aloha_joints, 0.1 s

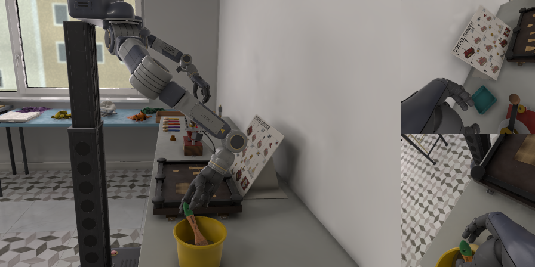R joints 64 68 -121 53 75 -85 -85, 292 -544 124, -42 -74 -52, -33 66 -68, 36, tips 15 21 124, 24 72 125, 7 72 126, -10 41 65, -21 40 59. L joints 87 98 -117 103 123 -32 -48, 411 340 291, 0 0 -100, -76 64 0, 30, tips 15 -24 124, 24 -69 126, 6 -69 125, -10 -40 66, -22 -39 60. Torso joints 768. Base. Camera 239 -1315 555, 10 96 -26, 99 -10 2
[1.515, 1.713, -2.037, 1.798, 2.142, -0.557, -0.840, 0.31, 0.015, -0.024, 0.124, 0.024, -0.069, 0.126, 0.006, -0.069, 0.125, -0.010, -0.040, 0.066, -0.022, -0.039, 0.060, 1.118, 1.180, -2.109, 0.933, 1.305, -1.484, -1.490, 0.38, 0.015, 0.021, 0.124, 0.024, 0.072, 0.125, 0.007, 0.072, 0.126, -0.010, 0.041, 0.065, -0.021, 0.040, 0.059, 0.768, 0.000, 0.000, 0.000]

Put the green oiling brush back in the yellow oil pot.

[1.515, 1.713, -2.037, 1.798, 2.142, -0.557, -0.840, 0.32, 0.015, -0.024, 0.125, 0.024, -0.069, 0.126, 0.006, -0.070, 0.126, -0.010, -0.040, 0.066, -0.021, -0.039, 0.059, 1.118, 1.180, -2.109, 0.933, 1.305, -1.484, -1.490, 0.38, 0.015, 0.021, 0.124, 0.024, 0.073, 0.125, 0.007, 0.073, 0.126, -0.010, 0.040, 0.065, -0.021, 0.040, 0.059, 0.768, 0.000, 0.000, 0.000]
